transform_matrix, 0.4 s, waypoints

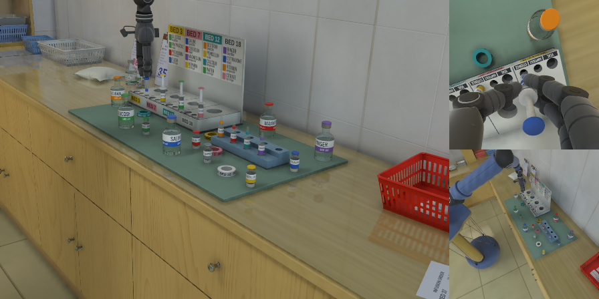R 658 -577 147, 5 0 -100, 90 43 5, 3, tips 0 -14 175, 15 8 177, -15 14 178. Base. Camera -1157 -1157 544, 93 14 -34, 17 -99 4
matrix: -0.425 0.904 0.053 0.658 0.905 0.426 0.002 -0.577 -0.021 0.048 -0.999 0.147; gripper: 0.003; thumb: 0.000 -0.014 0.175; index: 0.015 0.008 0.177; middle: -0.015 0.014 0.178
base: 0.000 0.000 0.000

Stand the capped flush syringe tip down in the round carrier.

matrix: -0.425 0.903 0.068 0.658 0.905 0.425 0.014 -0.577 -0.016 0.068 -0.998 0.139; gripper: 0.000; thumb: 0.000 -0.006 0.172; index: 0.015 0.004 0.176; middle: -0.015 0.007 0.175
